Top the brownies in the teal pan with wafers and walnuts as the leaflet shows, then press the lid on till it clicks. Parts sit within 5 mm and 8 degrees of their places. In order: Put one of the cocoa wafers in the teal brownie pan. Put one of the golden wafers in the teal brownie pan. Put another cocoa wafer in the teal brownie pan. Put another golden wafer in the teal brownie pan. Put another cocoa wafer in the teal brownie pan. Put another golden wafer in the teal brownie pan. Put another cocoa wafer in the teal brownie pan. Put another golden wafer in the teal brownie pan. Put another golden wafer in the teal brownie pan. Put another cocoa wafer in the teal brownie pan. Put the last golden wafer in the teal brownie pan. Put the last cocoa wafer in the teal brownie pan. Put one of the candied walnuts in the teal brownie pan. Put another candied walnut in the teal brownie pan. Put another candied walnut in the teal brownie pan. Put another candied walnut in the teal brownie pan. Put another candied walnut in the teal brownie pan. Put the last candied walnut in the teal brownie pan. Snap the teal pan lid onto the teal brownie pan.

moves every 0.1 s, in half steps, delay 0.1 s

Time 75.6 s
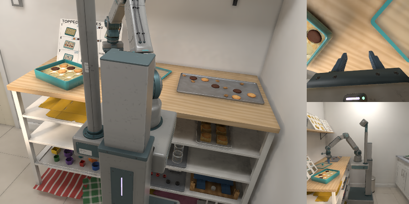C530 R456631580499600500594501533060e483524511

R638500495
R639500497
R638500496
R636500496
R636500496
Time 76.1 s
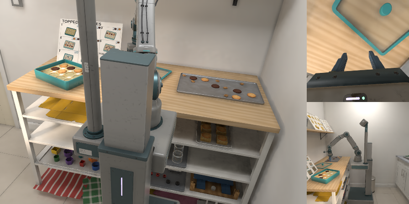C530 R487631579499600500594501533060e495521509

R636500497
R637500494
R638500496
R638500496
R635502495
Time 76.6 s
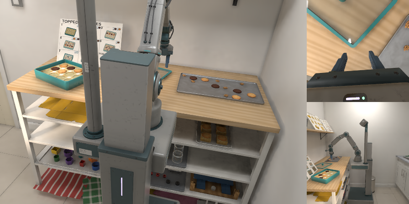C530 R525631578499600500594501533060e512522508

R635502495
R636502496
R638504496
R638506496
R635510495
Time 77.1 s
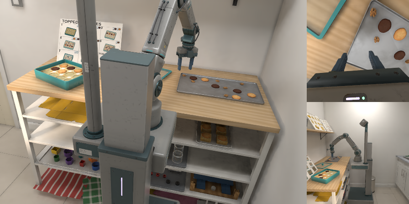C530 R556631577499600499594501533060e524527511

R635518495
R631528495
R622540495
R605550495
R579560497
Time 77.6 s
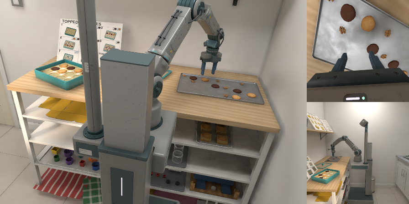C530 R590636575499600499594501533060e542539514

R552564498
R525556500
R509542500
R500522500
R500508500
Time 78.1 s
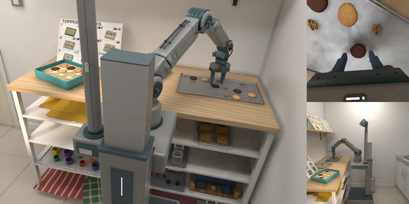C530 R602651575499600500594501533060e552551518

hold
R500500500
hold
R499508503501500497500
R500516504
R500516504
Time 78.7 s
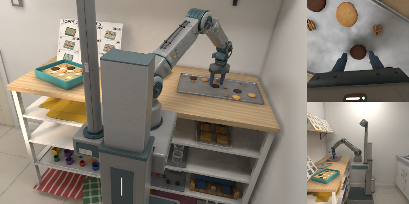C530 R602652575500600500594500533060e551551518

R501510502
R500504500
hold
hold
R500500500502500499483
hold
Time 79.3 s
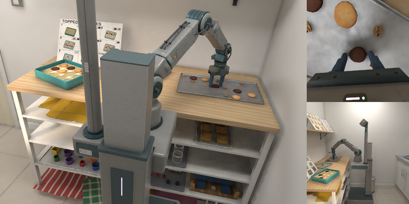C530 R602654576500600500594500533060e552553519

R500500500500500500500
hold
hold
hold
R500478500
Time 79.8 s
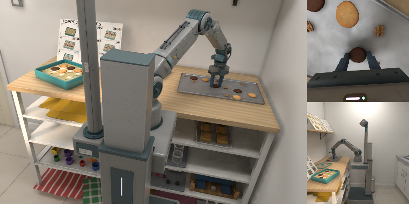C530 R602654576500600500594500533047e552553519

R496452500
R475424500
R447416500
R410420500
R383436500
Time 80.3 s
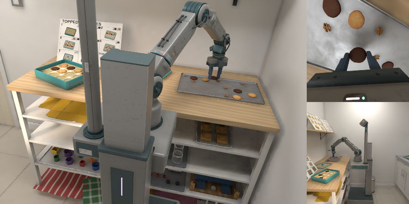C530 R592638576501600501594499533047e543540515

R367456500
R362470500
R359482499e422452484
R358488500e425460485
R357494499e429466485
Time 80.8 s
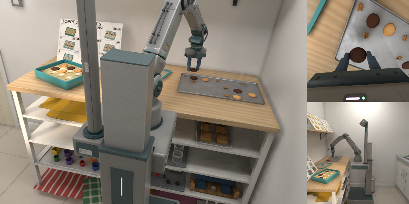C530 R557630575501600500595499533047e523526510

R358498500
R358500500
R358500500
R357500499
R358498498
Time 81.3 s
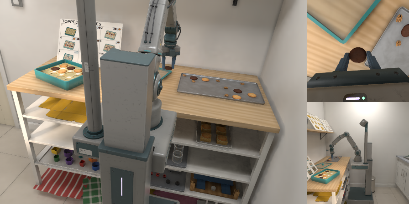C530 R521630575501600500595499533047e507520506

R358500498
R358500500
R358500500
R358500500501500502500
R357500499
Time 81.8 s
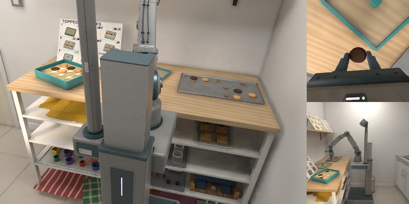C530 R485630575501600500595499533047e494519506

R357500499
R359500499
R359500499
R358500500499500503500
R357500499
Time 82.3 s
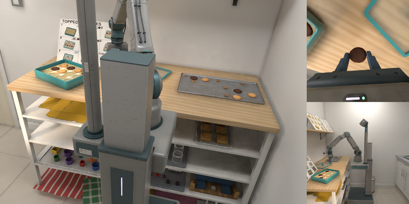C530 R449630575501600500595499533047e479523509

R358500500
R358502498
R358504498
R359506499
R364510499
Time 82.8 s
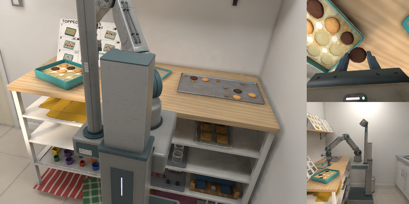C530 R416631574500600500595500532047e465530513

R373516499
R393524498
R417530499
R447534500
R472534500
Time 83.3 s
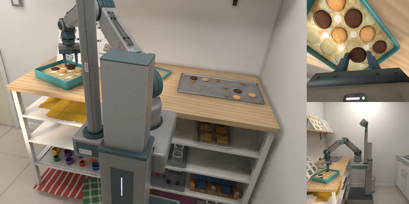C530 R389636574500600500595500533047e448545517

R491522500
hold
hold
hold
R501514497
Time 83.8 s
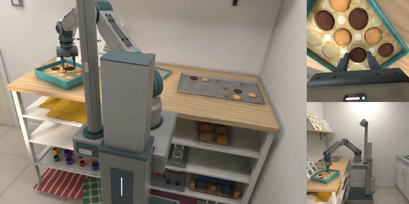C530 R387640574500600500595500533047e445549518

R501528497
R501534497
R500528500
R502520499
R502514499
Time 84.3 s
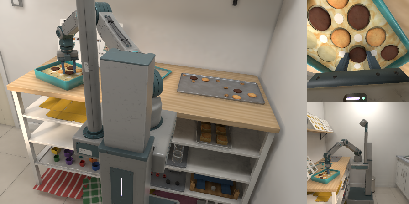C530 R387646574500600500595500533047e445551519

R500506500
R500502500500500500514
R500500500500500500506
hold
hold
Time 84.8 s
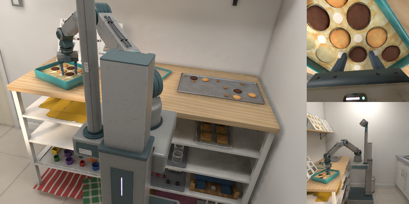C530 R387647574500600500595500533053e444552519

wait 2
R500478500
R504454500
R530432497
R564430491500500500506
R602444488
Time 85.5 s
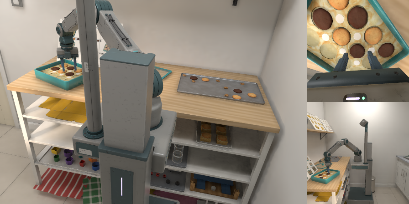C530 R389640573500600500595500533053e447547517

R625462485
R640480483499502498500
R641486482
R641492482
R640496483498502501500
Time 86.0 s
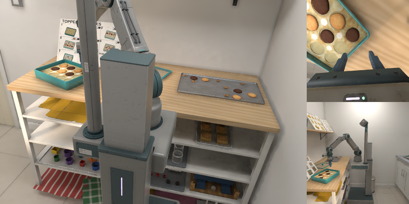C530 R419631570500600501595500532059e466528510

R642498484
R642498484499502498500
R641498482
R641500482499502498500
R642500484
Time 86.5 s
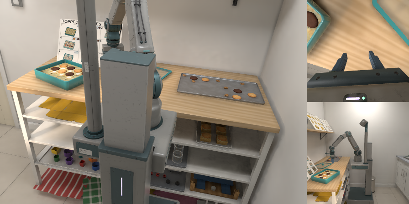C530 R459630565500600500595500531059e486517501

R642498484
R640498483
R640500483499502498500
R641500482
R641500482500502500500
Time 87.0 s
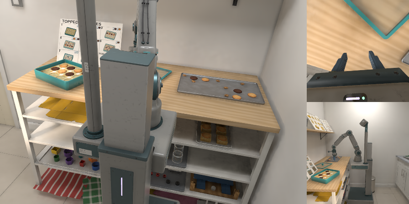C530 R495630560500600500596500529059e499514495

R641498482502502499500
R641500482
R641500482499502498500e537506504
R641500482
R642500484
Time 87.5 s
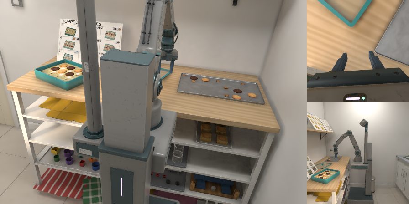C530 R527630556500600500596500528059e508514494

R641500482499502498500
R641502482
R641502482
R641502482500502500500
R641500482
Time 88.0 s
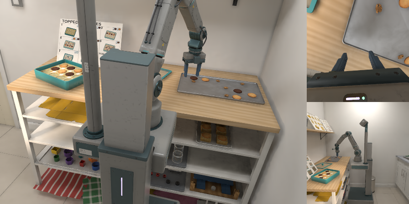C530 R566630552500600499596500527059e525520498

R639504481
R639510481501502497500
R640518483
R637524482500502500500
R628538483500502500500
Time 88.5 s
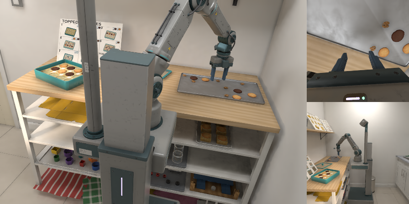C530 R602633547500600499597500526059e545531502

R616550485
R585560488
R558564492
R529558498
R511546499
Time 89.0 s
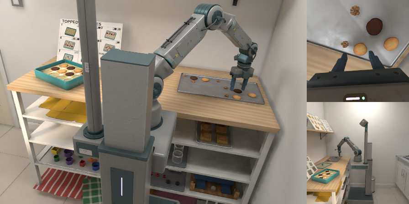C530 R625646544499600499597501525059e560547505

R502526499
hold
R498500501
hold
hold
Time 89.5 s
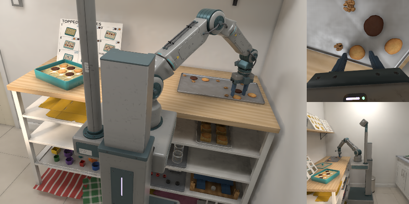C530 R626651544500600499597500525059e561548505

hold
R499510498
R499520498
R499520498
R498512501
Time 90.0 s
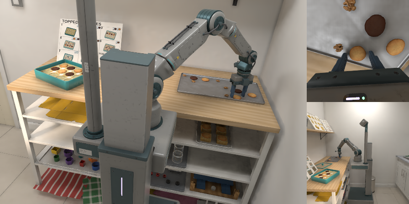C530 R625654544500600499597500525059e562550506

R497506499
hold
R500500500
R500500500502500499484
hold
